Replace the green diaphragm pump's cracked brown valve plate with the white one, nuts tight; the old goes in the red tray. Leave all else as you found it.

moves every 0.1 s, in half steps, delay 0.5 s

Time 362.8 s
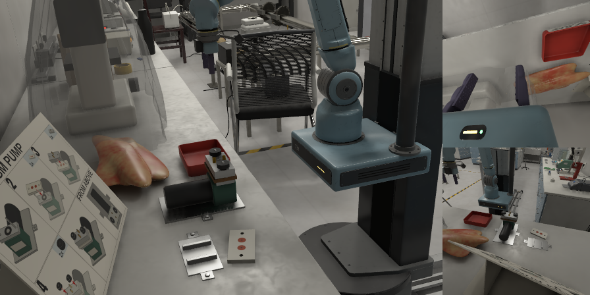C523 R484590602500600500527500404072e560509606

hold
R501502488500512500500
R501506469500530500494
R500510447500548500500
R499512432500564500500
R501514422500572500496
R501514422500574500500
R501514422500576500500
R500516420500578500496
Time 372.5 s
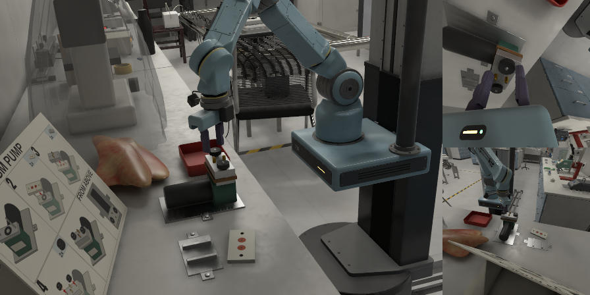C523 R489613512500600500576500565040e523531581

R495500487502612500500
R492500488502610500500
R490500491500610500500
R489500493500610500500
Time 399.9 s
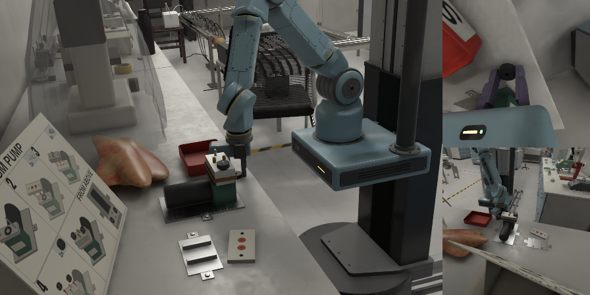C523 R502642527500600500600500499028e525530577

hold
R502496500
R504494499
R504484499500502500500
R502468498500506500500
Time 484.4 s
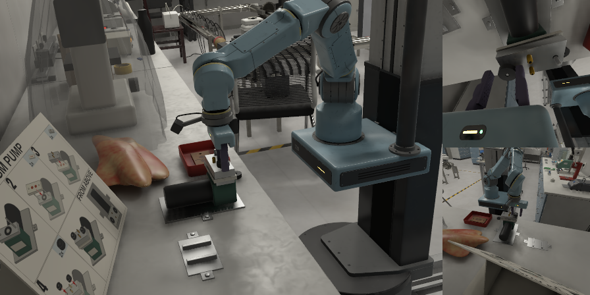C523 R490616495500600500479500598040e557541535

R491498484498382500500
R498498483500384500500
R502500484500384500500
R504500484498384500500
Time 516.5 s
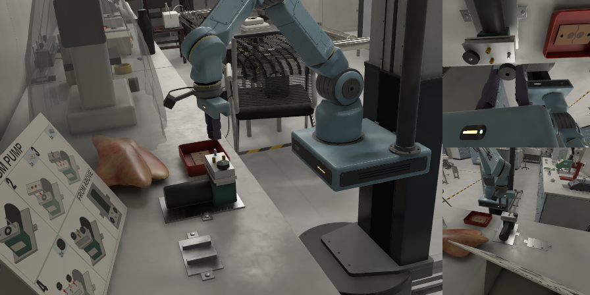C523 R485606513500600500453500588028e526529578

R498526500500488500500
R498530500500488500500
R498524500
R500518500498498500500
R500516500
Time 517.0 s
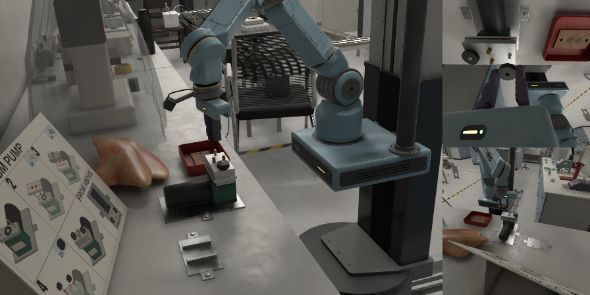C523 R485607513500600500451500587028e526529578

R500516500
R500518500
R500514500
hold
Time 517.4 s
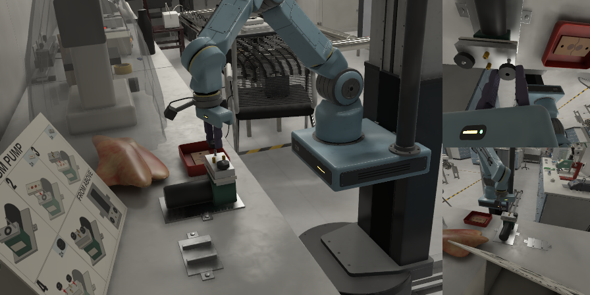C523 R484612513500600500446500584028e524531578

hold
R506502501502544500500
R511502505502588500500
R514502503500604500500
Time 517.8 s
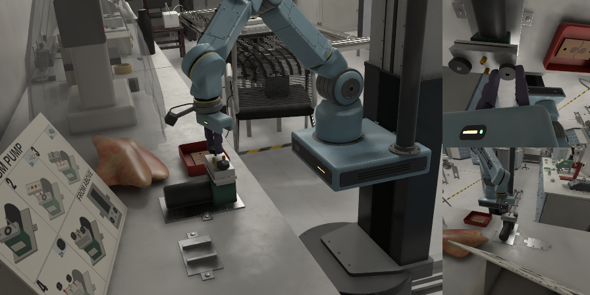C523 R484616513500600500446500584028e523532577

R515502499500606500500
R513502497502606500500
R513502495502608500500
R512502492502608500500
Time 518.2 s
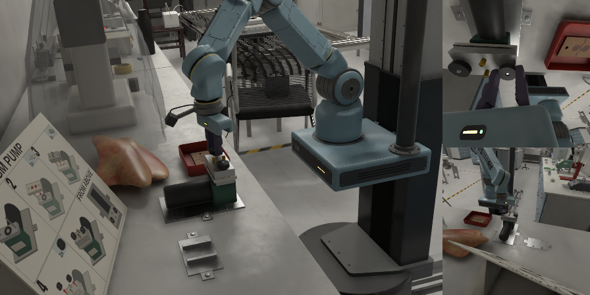C523 R485616513500600500466500594028e525531576

R510502490500604498500
R509502488500606498500
R505502487502608498500
R503502486502610498500
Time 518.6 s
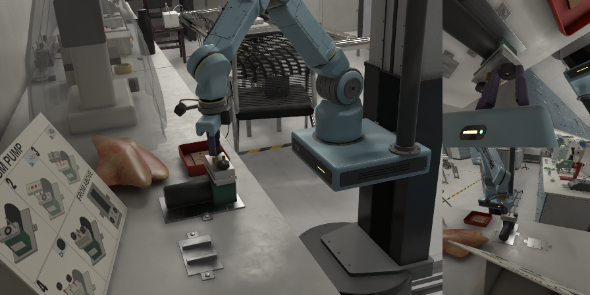C523 R488616513500600500544500590028e531528573

R499502485500610498500
R497502485500612498500e523506464
R495502487500614498500
R492502488500616498500
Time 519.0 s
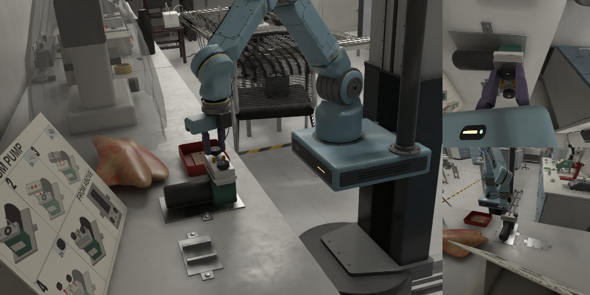C523 R490616511500600499595500531028e536527567

R488502491500618498500
R487502493500618498500
R486502497500616498500
R486502499500616498500
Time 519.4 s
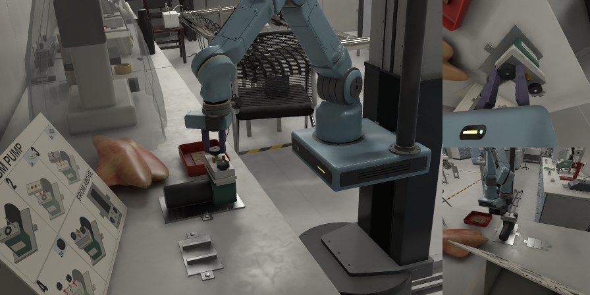C523 R489616508500600500587500450028e541528561

R485502503500618498500
R487502505500616498500
R488502508500618498500
R490502510500616498500
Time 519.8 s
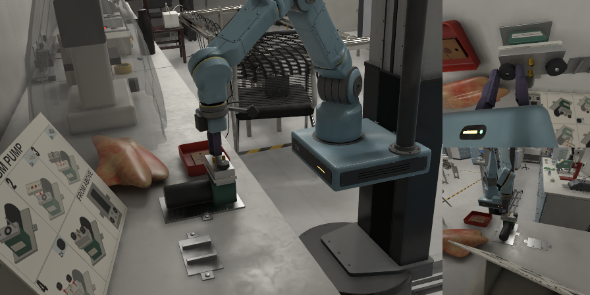C523 R487616506500600500517500402028e544531554

R493502513502616498500
R495502513502618498500e526518467
R499502514500618498500e528518465
R503502513500616498500
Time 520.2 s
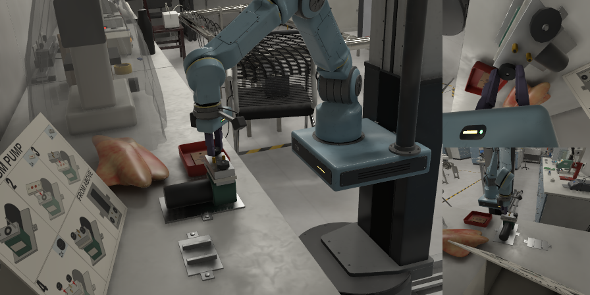C523 R484616507500600500435500424028e547533549

R505502513500618498500
R508502512500616498500
R510502509500616498500
R513502507501616496500
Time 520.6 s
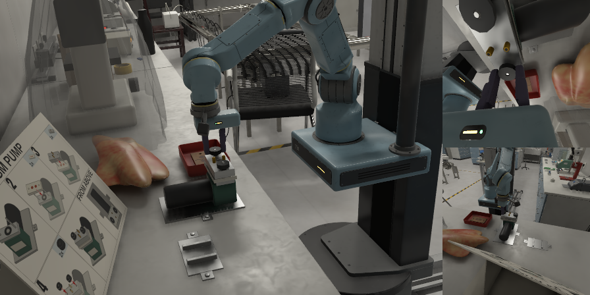C523 R483616510500600500401500512028e553536542

R514502503500616498500
R512502501500608498500
R508502500500568498500
R502502498500524500500
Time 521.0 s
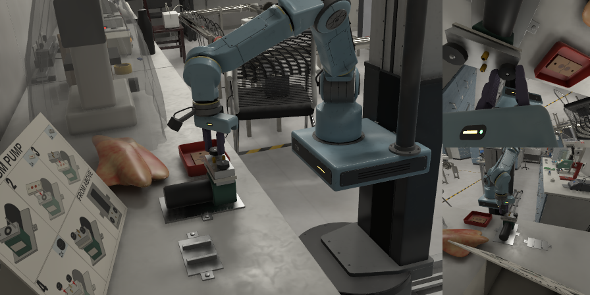C523 R484616513499600500438500578028e560541535

hold
hold
R500502500500500500512
hold
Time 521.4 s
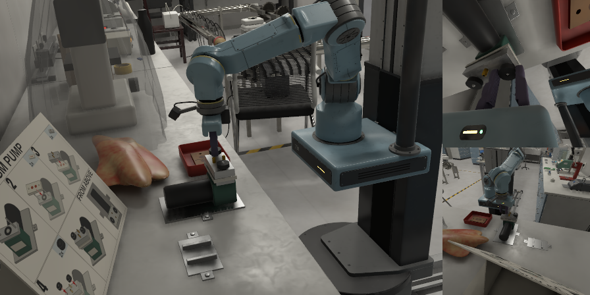C523 R487616513500600500514500599028e565547528

hold
hold
R498498500500496500500
R497490503500476500500e497496503
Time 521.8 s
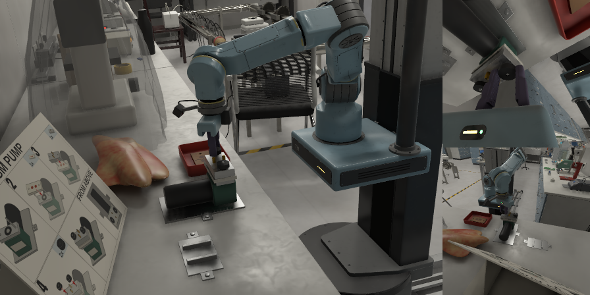C523 R487616513500600500518500598028e566547528

R494480507500452500500e493482515
R488480506500422500500
R484484500500398500500
R485492493498386500500
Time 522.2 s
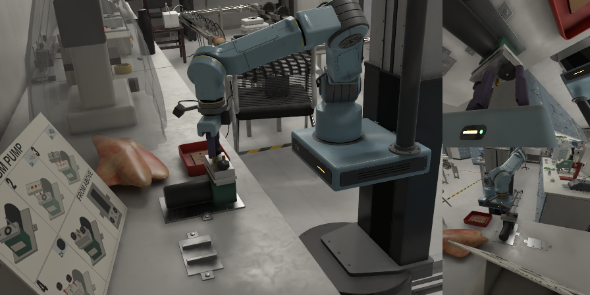C523 R487616514500600500518500598040e566547528

R487496487498382502500
R489500485500384502500
R493500484500382500500
R497500485498386500500
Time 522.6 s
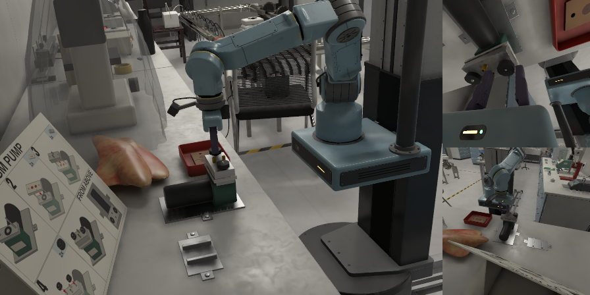C523 R485612514500600500474500596040e562541534

R502498484498384500500
R505498485500382500500
R507500487500384500500
R509500488498384500500
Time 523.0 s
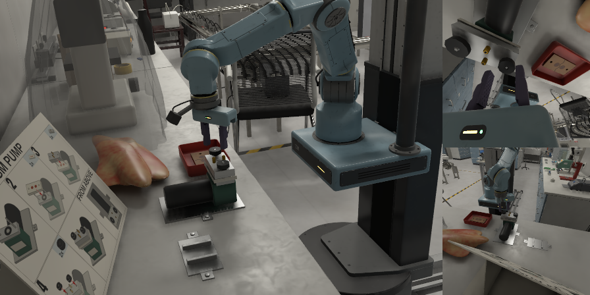C523 R482612511500600500405500531040e554536541

R512500491498384500500
R513500495500384502500
R513500497500386502500
R515500497500384500500
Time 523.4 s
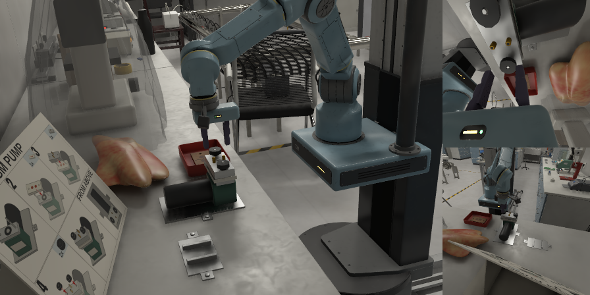C523 R483612508500600500411500455040e549533548

R514500501500386500500
R513500505500384500500e490490524
R513498507500384500500e490490524
R512500509498384500500e487490528
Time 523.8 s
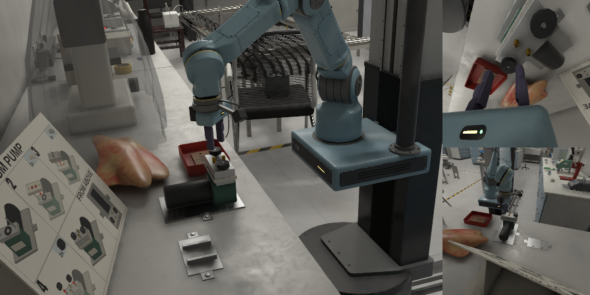C523 R486612506500600500478500403040e546530554

R509500512498390500500
R505500513500390500500
R505500515500388500500
R501500515500390500500
